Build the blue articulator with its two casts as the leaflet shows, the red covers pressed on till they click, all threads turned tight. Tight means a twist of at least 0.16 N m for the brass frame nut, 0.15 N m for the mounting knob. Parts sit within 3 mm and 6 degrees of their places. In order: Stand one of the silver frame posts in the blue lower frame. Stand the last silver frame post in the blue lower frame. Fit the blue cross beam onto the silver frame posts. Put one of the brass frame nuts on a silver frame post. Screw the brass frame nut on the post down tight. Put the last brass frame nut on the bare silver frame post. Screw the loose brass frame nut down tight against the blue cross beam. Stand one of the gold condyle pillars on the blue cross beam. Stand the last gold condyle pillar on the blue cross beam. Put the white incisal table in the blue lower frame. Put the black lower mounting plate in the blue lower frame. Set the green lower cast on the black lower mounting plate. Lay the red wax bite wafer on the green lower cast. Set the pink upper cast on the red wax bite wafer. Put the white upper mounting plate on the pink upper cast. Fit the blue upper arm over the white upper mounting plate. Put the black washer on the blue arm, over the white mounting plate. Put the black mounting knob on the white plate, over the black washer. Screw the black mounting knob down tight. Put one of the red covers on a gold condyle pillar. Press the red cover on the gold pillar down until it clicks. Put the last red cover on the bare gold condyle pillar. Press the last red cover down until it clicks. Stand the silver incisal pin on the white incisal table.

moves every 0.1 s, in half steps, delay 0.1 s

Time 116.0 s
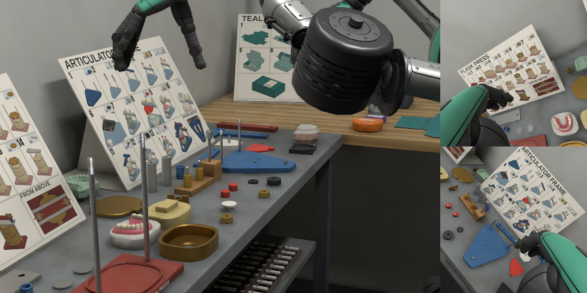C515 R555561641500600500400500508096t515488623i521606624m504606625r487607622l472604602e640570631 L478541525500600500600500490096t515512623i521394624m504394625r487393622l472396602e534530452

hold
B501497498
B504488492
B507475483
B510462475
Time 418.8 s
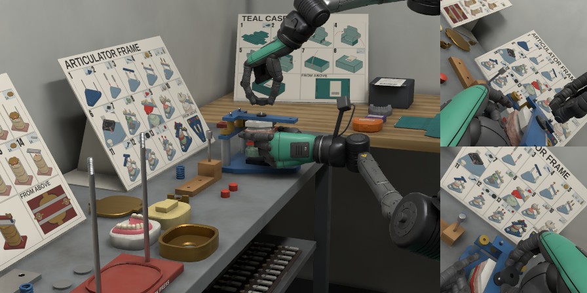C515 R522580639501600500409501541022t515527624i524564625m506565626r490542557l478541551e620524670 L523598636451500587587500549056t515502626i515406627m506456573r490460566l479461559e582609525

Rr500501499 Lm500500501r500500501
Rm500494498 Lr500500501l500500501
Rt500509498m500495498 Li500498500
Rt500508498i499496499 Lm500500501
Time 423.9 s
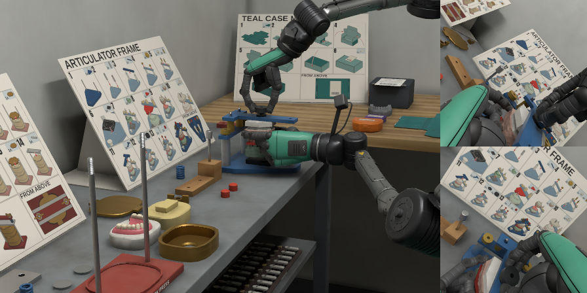C515 R522585638500600499409500541022t516528624i524564625m507565625r490543556l478541551e619527670 L522597637451501587587500549043t513492624i514414625m506455563r490458556l478458551e581609526

R500502498502520500500 Lt504481499r500499500
R500500500500526500500e485488483
R500500500500530500500
R500500500500538500500
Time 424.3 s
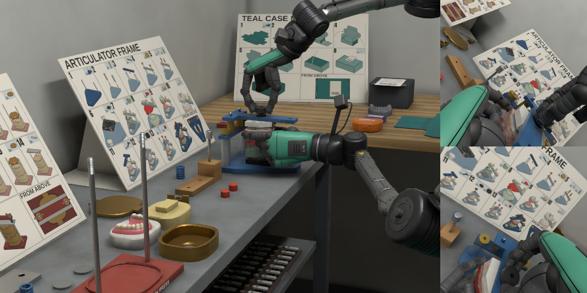C515 R522585638500600500417500555022t515528624i524564625m507565625r490543556l478541551e616525667 L522597637451501587587500549043t514492624i514414625m506455563r490457556l478458551e581609526

R500502500500562500500
R500502500500588500500e441492443
R500502498500602500500
R500502498500606500500
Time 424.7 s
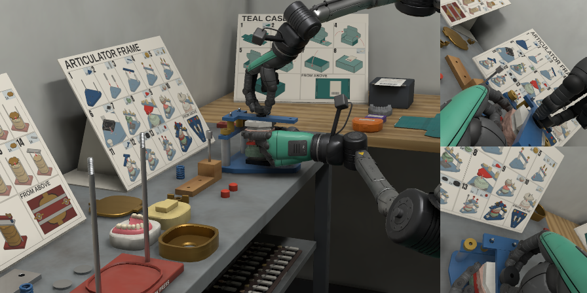C515 R522585639500600499453500588022t515528624i524564625m507565625r490543556l478541551e606524657 L522597637451501587587500549043t514492624i514414625m506455563r490457556l478458551e581609526

R500502500500606500500e432518420
R500502500500606500500
R500502500500606500500
R502502500500602498500e448542407
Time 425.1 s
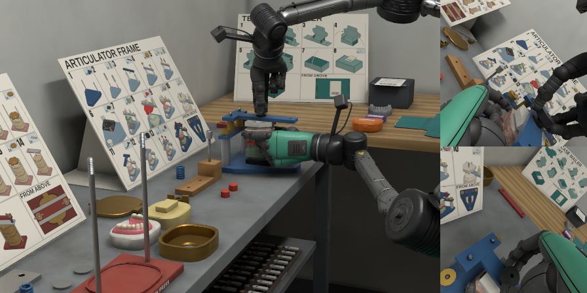C515 R522585639499600500526500596022t515528624i524564625m507565625r490543556l478541551e593529641 L522597637451501587587500549043t514492624i514414625m506455563r490457556l478458551e581609526

R502504500500582498500e462526408
R502502498500556500500e472514425
R500500498500528502500
hold
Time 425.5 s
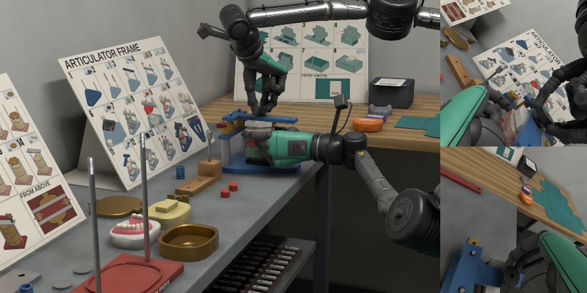C515 R522585639500600500571500571022t515527624i524564625m507565625r490543556l478541551e587533626 L522597637451501587587500549043t514492624i514414625m506455563r490457556l478458551e581609526

R500502500500502500500t502510497m499495498l500501499
R500502500
hold
Rt501512497i500495499m500494498
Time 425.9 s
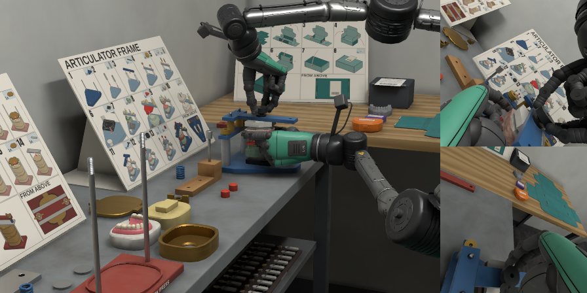C515 R522585639500600500572500569021t516528624i524564625m506565625r490543556l478542551e587534626 L522597637451501587587500549043t514492624i514414625m506455563r490457556l478458551e581609526

Rt501510498i500496499m500495499
R502502500500498500500t500503500i500499500m500498500
R502502498t500499500i499501500m500501500
R502502498500496500500t500499500i499502500m500502500
R500502498498496500500t500498500i500502500m500502500
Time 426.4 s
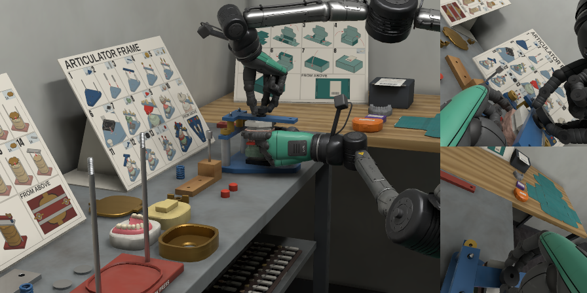C515 R522585639500600500572500570024t516526624i524565625m506565625r490543556l478542551e588533627 L522597637451501587587500549043t514492624i514414625m506455563r490457556l478458551e581609526

R500500500498492500500t500498500i500503500m500503500
R500500500500482500500t500495500i500507500m500505500r500499502l500499501
R500498500500454500500t500496500i500506500m500505500l501498503
R502498500500424500500r500498506l501498505
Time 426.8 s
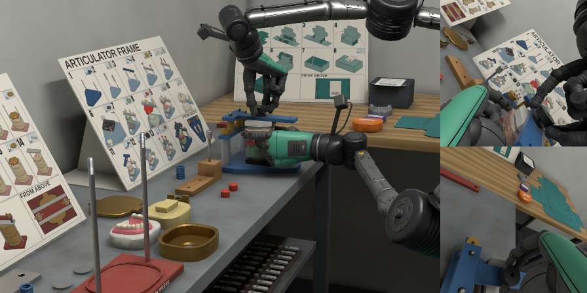C515 R522585639500600500564500577032t516523624i524570625m506570625r490542557l478542551e590530632 L522597637451501587587500549043t514492624i514414625m506455563r490457556l478458551e581609526

R504498500500406500500r500499504l501499503
R502498500500396500500l501498503
R500498498500392500500t499500500r500498503l501498503
R502498498500392500500r500498503
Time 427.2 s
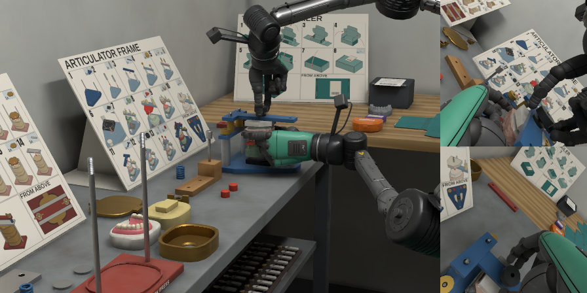C515 R522585639500600500500500600036t516521624i524572625m506572625r490541561l479539556e600520648 L522597637451501587587500549043t514492624i514414625m506455563r490457556l478458551e581609526

R502498498500392500500r500499503
R502498498500392500500l500500501e570496572
R502498500500392500500r500501502
R502500500500392500500l500501501
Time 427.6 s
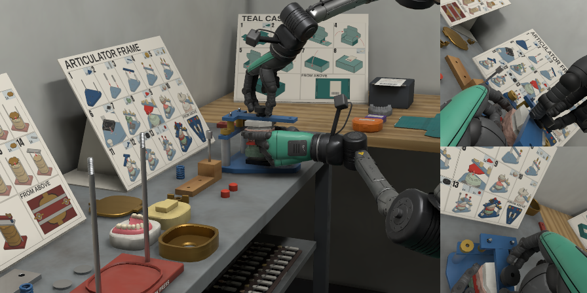C515 R522585638500600500430500571036t515521624i524572625m506572625r490539565l479538558e615520664 L522597637451501587587500549043t514492624i514414625m506455563r490457556l478458551e581609526

R502502500500396500500e558530553
R500502502500402500500l500501501
R500500502500406500500
R500498502498408498500
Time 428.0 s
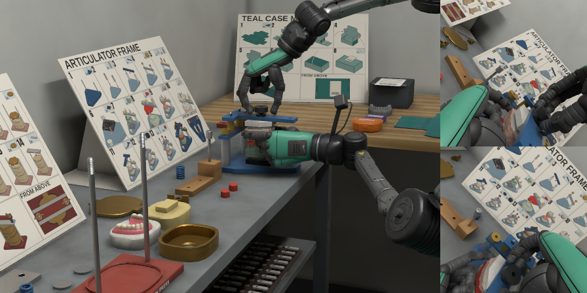C515 R522585638500600501401500514036t515521624i524572625m506572625r490540566l479539559e622524671 L522597637451501587587500549043t514492624i514414625m506455563r490457556l478458551e581609526

R498498502498410498500
R498500502498408500500e480574504
R498502500498404498500
R500504502498398498500
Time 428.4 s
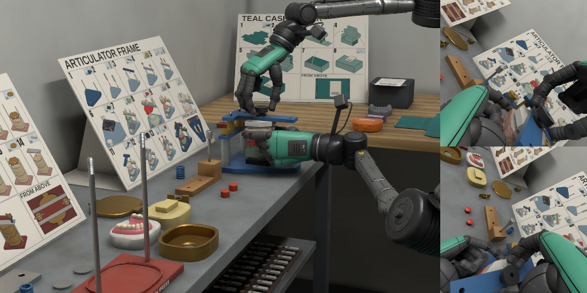C515 R522585639500600501418500443036t515521624i524572625m506572625r490540566l478539559e620539673 L522597637451501587587500549043t514492624i514414625m506455563r490457556l478458551e581609526

R500500498498394498500
R502502498498396498500
R500500496500400498500
R500500496500416498500e410490400
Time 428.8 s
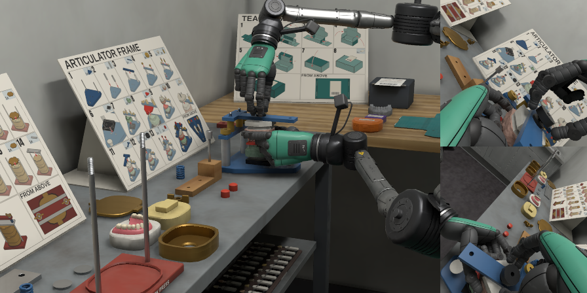C515 R522585639499600500477500403036t515521624i524572625m506572625r490540566l478539559e604544660 L522597637451501587587500549043t514492624i514414625m506455563r490457556l478458551e581609526

R500500496500438496500
R502498498502462498500
hold
R502498500502496498500
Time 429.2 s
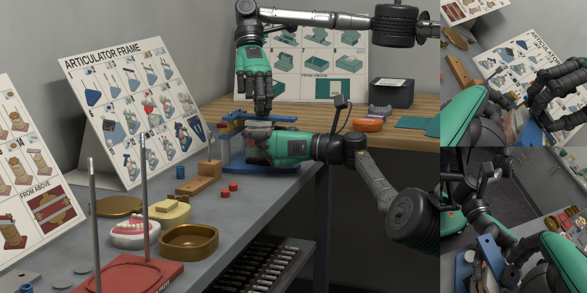C515 R521585639499600499517500401036t515521624i524572625m506572625r490540566l478539559e594542646 L522597637451501587587500549043t514492624i514414625m506455563r490457556l478458551e582608526

hold
hold
hold
hold
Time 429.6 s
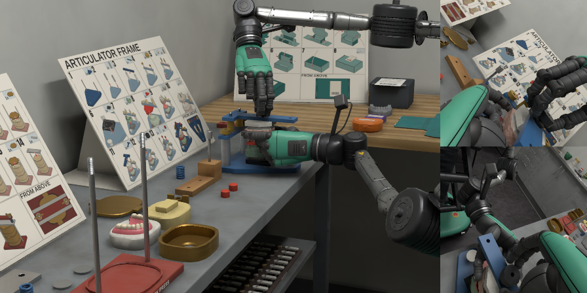C515 R521585639500600500517500401036t515521624i524572625m506572625r490540566l478539559e593542645 L522597637451501587587500549043t514492624i514414625m506455563r490457556l478458551e582608526

hold
R502498500
hold
hold
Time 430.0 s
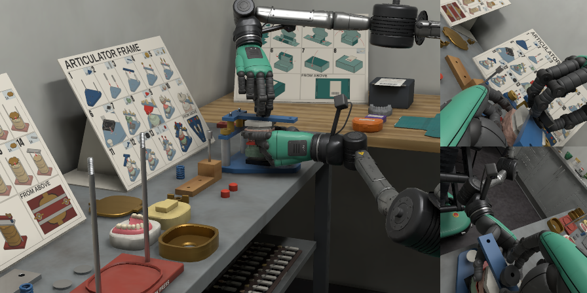C515 R522585639500600500517500401036t515521624i524572625m506572625r490540566l478539559e594542646 L522597637451501587587500549043t514492624i514414625m506455563r490457556l478458551e582608526

hold
Rt500505500i500495500m500495500
R500500498
R500500498500502500500t500505500i500495500m500495500
Rt500504500i500495500m500495500
R502498498500504500500t500501500
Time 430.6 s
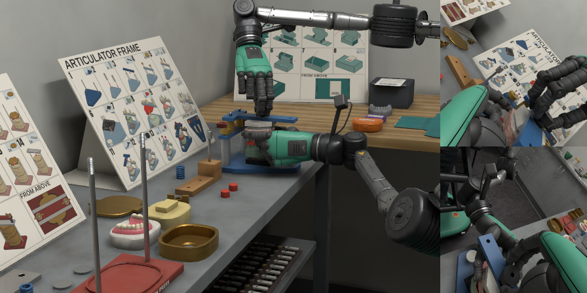C515 R521585639500600500517500401027t515525624i524568625m506567625r490540566l478539559e594542646 L522597637451501587587500549043t514492624i514414625m506455563r490457556l478458551e582608526

R502498498500510500500t501507498i499497499m500497499r500500499
R502498500500522502500t502518495i499493498m500494497r500500497l501500497
R502498500500538502500t503523493i499491497m500492496e543500566
R502498502500564502500t503520494r500500497
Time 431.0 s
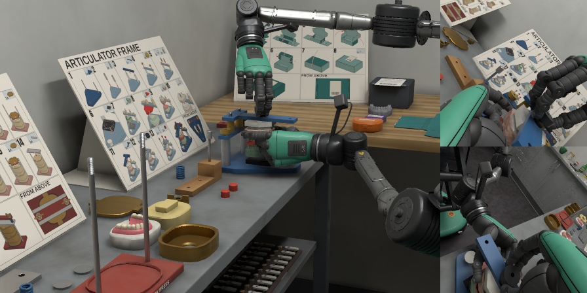C515 R522585638500600500505500400022t515528624i524565625m506565625r490540564l479539558e599542655 L522597637452501587587500548043t515492624i514414625m506455563r490457556l478458551e582608526

R502498500498588502500t502520494i498490497m500490496r500500497l501500498
R502498500498600502500t502518495i498490497l501501498e591490582
R502498500498604502500m500491497r500500497l500500498
R502498498500602502500t503517495i499491497m499492497r500500497l500500498
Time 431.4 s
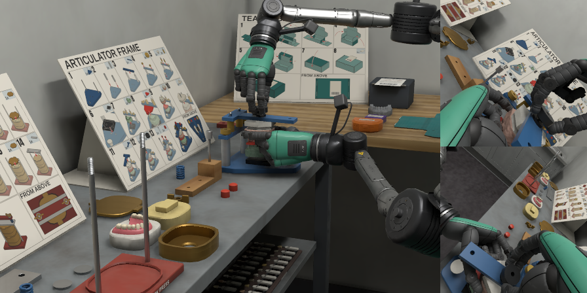C515 R522585639501600501446501416021t514528624i524565625m506565625r490540561l479540555e616540671 L522597637452501587587500548043t515492624i514414625m506455563r490457556l478458551e581609526

R502498498500598504500t503516496i499492498l500500498e556460529
R500498498500596504500t503515496m499493497r500501497l500501498
R500498498498594502500i499493498l500501498
R500500498500594502500t502514496m500493498e501454490
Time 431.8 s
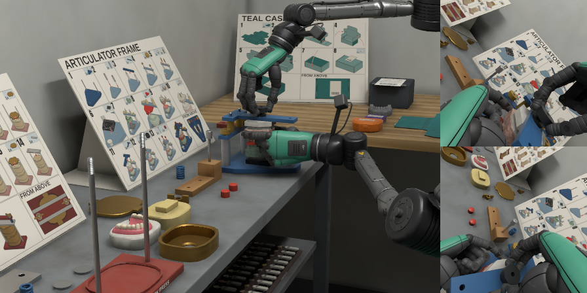C515 R522585638500600500405500470022t515528624i524565625m506565625r490540558l479540553e624532674 L522597637452501587587500548043t514492624i514414625m506455563r490457556l478458551e582608526

R500498498500596502500r500501499l500501499
R500498498502600502500m500494498
R500498500502604500500r499502499l500501499e450464456
R498498500502604500500 Lt502481499
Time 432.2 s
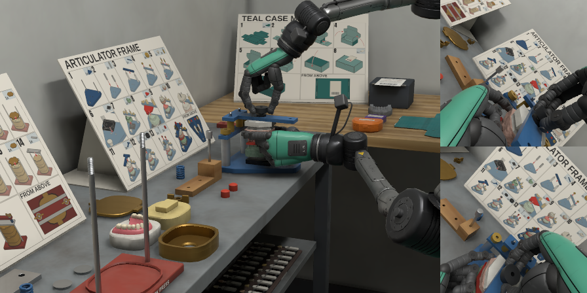C515 R522585638500600499408500538022t514528624i524565625m506565625r490541556l478541551e618524669 L522597637451501587587500549043t514492624i514414625m506455563r490457556l478458551e582608526

R498498500502606500500
R500500500502606500500e428492430
R500498500502606500500
R500498500502606500500
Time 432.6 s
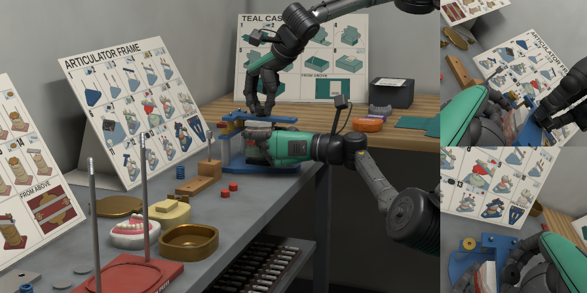C515 R522586638500600499458501591022t515528624i524565625m506565625r490543556l478542551e605523656 L522597637452501587587500548043t514492624i514414625m506455563r490457556l478458551e581609526

R500498500500606500500e436522422
R500498500500606500500
R500498498500606498500
R500498498500596498500e451544410
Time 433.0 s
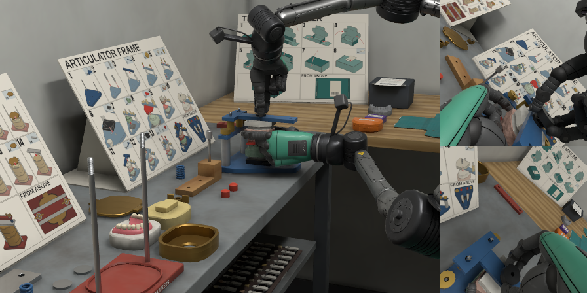C515 R522585639499600499532501595022t514528624i524565625m506565625r490543556l478542551e592529639 L522597637451501587587500549043t514492624i514414625m506455563r490457556l478458551e581609526

R502500498500572498500e463528417
R502498500502546500500e477512434
R502498500502522500500
hold
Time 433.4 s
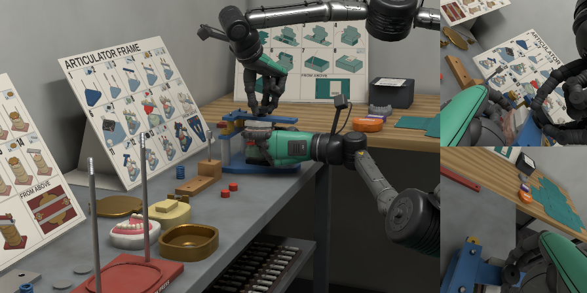C515 R522585638500600500571500570022t515528624i524565625m506565625r490543556l478542551e587533626 L522597637452501587587500549043t513492624i514414625m506455563r490457556l478458551e582609526

hold
hold
Rt502508498i499495499m500496499
R502496498500498502500t500501500i500499500m500499500
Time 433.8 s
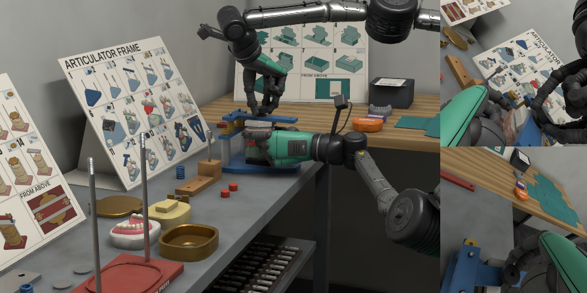C515 R522585639500600500572500569022t515528624i524565625m506565625r490543556l478542551e587533626 L522597637452501587587500548043t514493625i514414625m506455563r490457556l478458551e581609526

Rt500499500i500501500m500501500
R502496500500496500500t500499500i500502500m500502500
R500498500500492500500t500499500i500502500m500502500
R500498500500482500500t500498500i500503500m500503500
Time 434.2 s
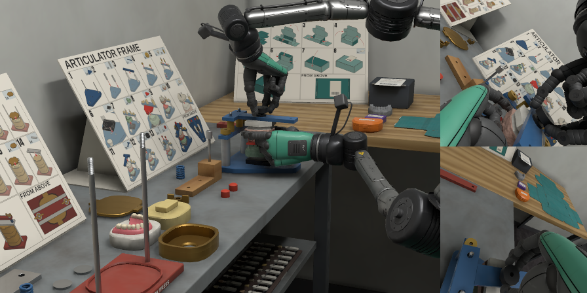C515 R522585638500600500570500571026t515526624i524567625m506566625r490543556l478542551e588532627 L522597637451501587587500549043t514493625i514414625m506455563r490457556l478458551e581609526

R500498500500454500500t500495500i500505500m500505500r500499502l500499502
R502498500500424500500t500496500r500499504l500499503
R502500500500406500500m500503500r501497505l501497504e547456582 Lt504481499
R502498500500398500500r500499506l501499505
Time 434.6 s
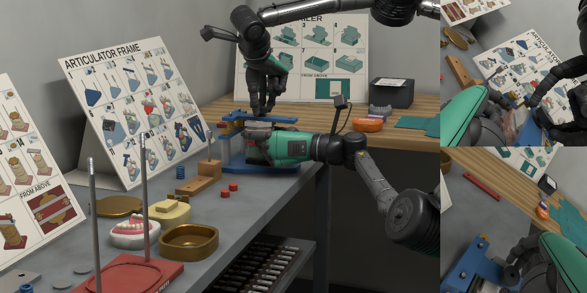C515 R522585639500600500529500596035t515522624i524572625m506571625r490541559l478540554e594524640 L522597637451501587587500549043t514492625i514414625m506455563r490457556l478458551e581609526

R502498498500392498500r500500504
R502498498500392498500r500500504l500500503
R502500498500392500500r500500502l500499502e570484576
R502500498500392500500r500500502l500500502
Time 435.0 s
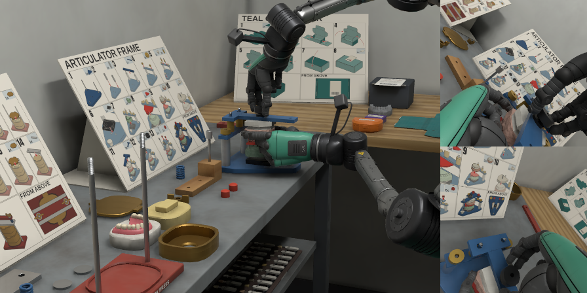C515 R522585639500600500454500589036t515521624i524572625m506572625r490540565l478539558e607519657 L522597637451501587587500549043t515493625i514414625m506455563r490457556l478458551e581609526

R502498498500392500500e571508568
R502500500500392500500r500500501l501500501
R500500502500396500500e558524551
R500500502500402500500
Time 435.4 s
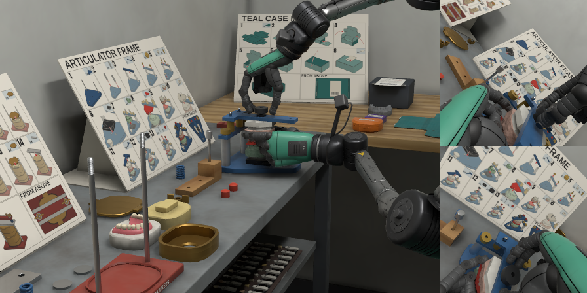C515 R522585638500600501405500531036t515521624i524572625m506572625r490540566l479539559e620522669 L522597637451501587587500549043t515492625i514414625m506455563r490457556l478458551e581609526

R500500500498406500500
R500502502498408498500
R498500502498410500500
R498500502498408500500e478576504
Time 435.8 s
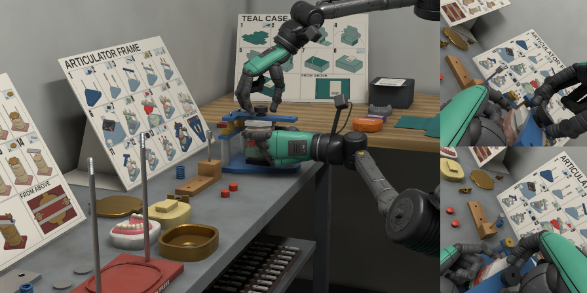C515 R522585638500600501406500465036t515521624i524572625m506572625r490540566l479539560e624531674 L522597637451501587587500549043t515492625i514414625m506455563r490457556l478458551e581609526

R500502502498404498500
R502504502498398496500
R500500498498394498500 Lt502481498
R500500496498396498500
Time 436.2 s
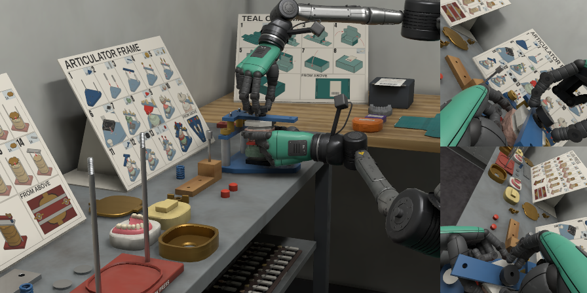C515 R522584639500600501452500412036t515521624i524572625m506572625r490540566l479539560e613542669 L522597637451501587587500549043t515492625i514414625m506455563r490457556l478458551e582609526

R500502496500400498500
R500502496500416498500
R500500496500438498500
R502498498500462498500
